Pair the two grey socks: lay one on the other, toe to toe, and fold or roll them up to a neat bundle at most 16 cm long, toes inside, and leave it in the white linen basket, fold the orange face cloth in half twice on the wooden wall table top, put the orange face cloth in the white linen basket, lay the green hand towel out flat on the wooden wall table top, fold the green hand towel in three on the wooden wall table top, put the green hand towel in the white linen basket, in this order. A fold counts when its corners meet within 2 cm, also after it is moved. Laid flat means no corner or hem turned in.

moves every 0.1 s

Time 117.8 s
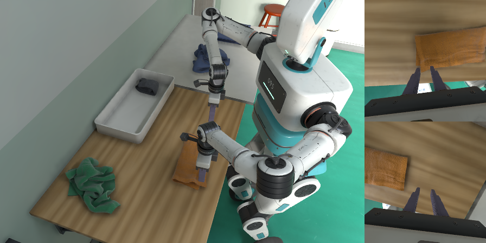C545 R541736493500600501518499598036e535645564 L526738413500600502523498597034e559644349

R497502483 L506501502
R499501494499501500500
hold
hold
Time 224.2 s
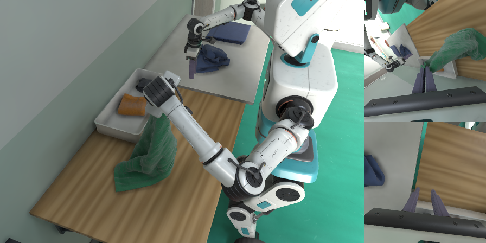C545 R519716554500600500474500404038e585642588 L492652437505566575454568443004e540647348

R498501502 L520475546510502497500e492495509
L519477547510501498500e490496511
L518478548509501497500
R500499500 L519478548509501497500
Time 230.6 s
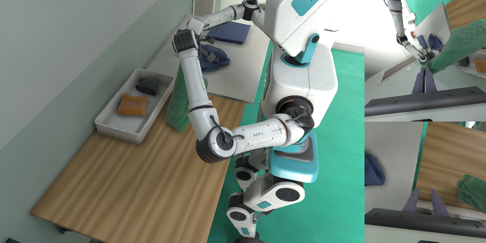C545 R518717554500600500474500404038e585642588 L512629489513543589459585466004e525639368

L487528455486500502500
R500500498 L487529455486500502500
R500500495 L487530456486500503500
R501501492 L487532457486500503500
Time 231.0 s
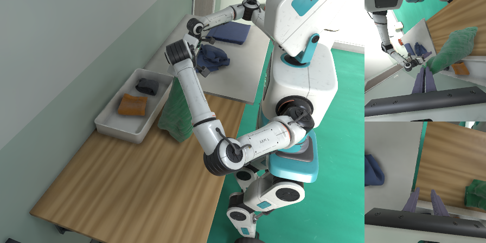C545 R518717553500600500474500404038e585642588 L507642469512560579457575449004e530641360

R501501490 L488533458486500502500
R501501487 L488535460486500502500e510502487
R502501485 L488537462487500502500
R502501483 L490537462488500502500
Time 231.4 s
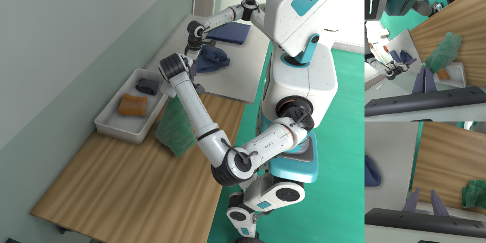C545 R519717548500600500474500404038e583642586 L502658451510575565455562436004e534643354

R502501482 L490538462487500502500
R502501482e495495496 L489538463487500502500
R502502482 L489538463488500502500
R502501482 L490539463488500503500
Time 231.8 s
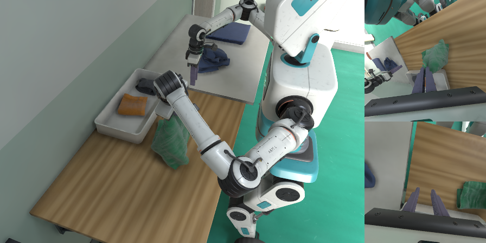C545 R520718540500600500474500404038e580641584 L498675434508586551454548426004e538646349

R502501481 L489539463487500503500
R502501482 L489538463487500502500
R502502482 L489538463488500502500
R502502482 L489538462488500502500
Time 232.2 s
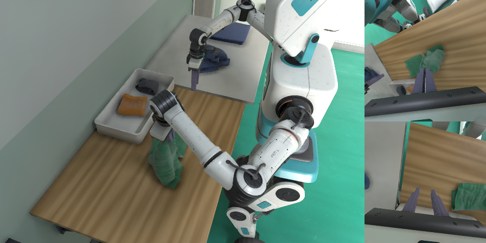C545 R521718532500600500473500404038e576640582 L493692418506594534452532418004e542650345

R502501481 L489538463488500503500
R502501482 L490538464488499503500
R502501483 L491535465488499502500e506501496
R502501486 L492528471490500502500e502501498
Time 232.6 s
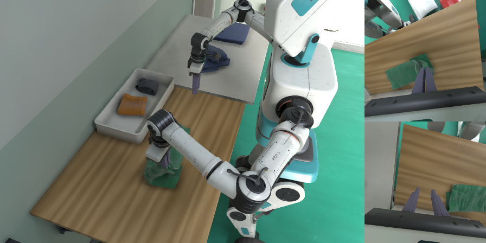C545 R522719524500600500474500404038e573640578 L489709401503599517452516414004e545652343

R501501490 L493520480493500502500
R500501495 L497511490496500501500
L499503497
L500500500
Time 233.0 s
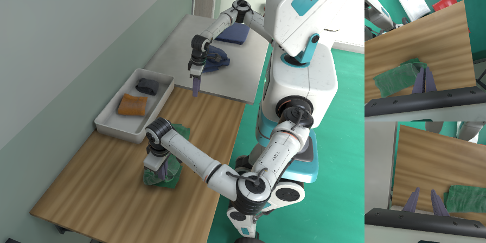C545 R523719521500600500474500404038e571640577 L487714396502599510452510413004e545653343

hold
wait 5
R498503494500507500500
R496506487500515500497
R493510481500522500500
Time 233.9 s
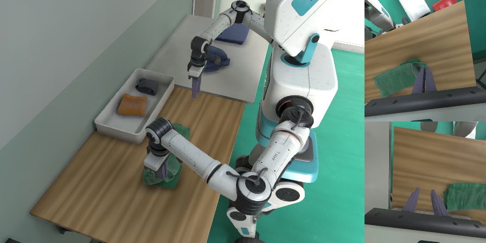C545 R522720519501600500463500407038e569640575 L487714396502599510452510413004e545653343

R491513477500528501500e483500482
R490514474500530501500
R490513473500530501500
R490514474500531500500
